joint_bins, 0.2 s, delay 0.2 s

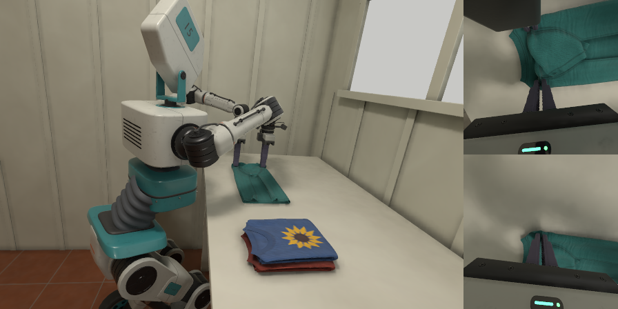R joints 111 -2 -123 52 -52 78 75, 571 -19 27, 1 2 -100, -53 -85 -2, 6. L joints 111 19 -106 93 108 -81 38, 454 54 28, 1 2 -100, -53 -84 -2, 7. Torso joints 205. Base. Camera -344 -832 434, 63 72 -29, 77 -63 9

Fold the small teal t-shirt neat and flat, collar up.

134 137 128 142 127 124 132 15 131 123 130 128 129 125 134 16 128 128 128 128
